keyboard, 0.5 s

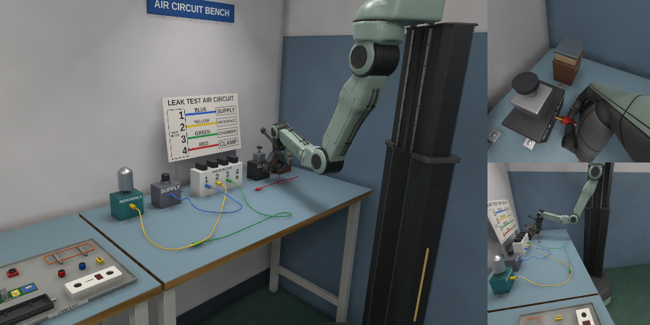R 136 552 1736, -48 88 4, 67 34 66, 0, tips 20 43 127, 24 68 130, 8 54 76, -13 52 68. Base. Camera 1413, 1 28 96, 100 -3 0

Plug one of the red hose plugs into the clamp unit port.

> d9 s10 B 0 0 0.1
